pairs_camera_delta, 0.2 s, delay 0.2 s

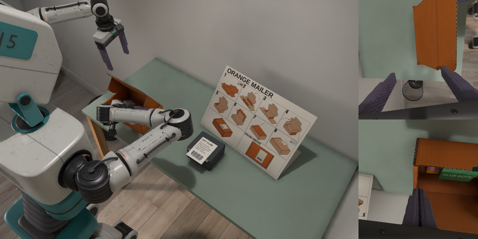R -146 -42 1297, 48 -8 87, -79 -48 39, 2. L -268 -266 1292, 10 59 80, -52 72 -47, 104. Base. Camera 1062, -1 -66 -76

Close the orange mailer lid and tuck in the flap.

R: position x=+0 y=+0 z=+1 rotation rx=-0.2 ry=-0.2 rz=+0.1 grip=-2 | L: position x=+51 y=+47 z=-19 rotation rx=-0.1 ry=+0.8 rz=+5.5 | base forward=+0 left=+0 turn_left=+0.0
